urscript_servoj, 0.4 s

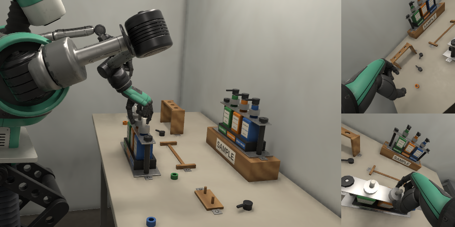R joints 123 23 -113 124 68 -83 131, 431 -13 944, 6 11 -99, 90 -43 0, 21, tips 10 22 124, 19 72 126, 6 45 63, -10 43 56, -22 42 51. L joints 123 83 -104 101 100 -64 -7, 515 378 1035, 0 0 -100, -91 42 0, 29, tips 16 -17 125, 15 -77 126, 6 -44 74, -10 -40 66, -21 -39 60. Torso joints 231. Base. Camera -45 -1045 1293, 48 83 -27, 87 -49 6
servoj([2.1534, 0.3981, -1.9804, 2.1606, 1.1808, -1.4462, 2.2826]) # right
rq_move(198) # right
set_thumb([0.010, 0.022, 0.124]) # right
set_index([0.019, 0.072, 0.126]) # right
set_middle([0.006, 0.045, 0.063]) # right
set_ring([-0.010, 0.043, 0.056]) # right
set_little([-0.022, 0.042, 0.051]) # right
servoj([2.1487, 1.4475, -1.8131, 1.7608, 1.7397, -1.1113, -0.1285]) # left
rq_move(179) # left
set_thumb([0.016, -0.017, 0.125]) # left
set_index([0.015, -0.077, 0.126]) # left
set_middle([0.006, -0.044, 0.074]) # left
set_ring([-0.010, -0.040, 0.066]) # left
set_little([-0.021, -0.039, 0.060]) # left
set_torso([0.231])
set_base([0.000, 0.000, 0.0000])

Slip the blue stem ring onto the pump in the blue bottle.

servoj([2.1880, 0.4121, -1.9473, 2.1603, 1.2308, -1.4620, 2.2519]) # right
rq_move(175) # right
set_thumb([0.014, 0.015, 0.124]) # right
set_index([0.016, 0.078, 0.125]) # right
set_middle([0.006, 0.043, 0.071]) # right
set_ring([-0.010, 0.040, 0.062]) # right
set_little([-0.022, 0.040, 0.056]) # right
servoj([2.1502, 1.4482, -1.8121, 1.7616, 1.7398, -1.1130, -0.1280]) # left
set_thumb([0.015, -0.016, 0.124]) # left
set_ring([-0.010, -0.040, 0.065]) # left
set_little([-0.021, -0.039, 0.059]) # left
set_base([0.000, 0.000, -0.0003])
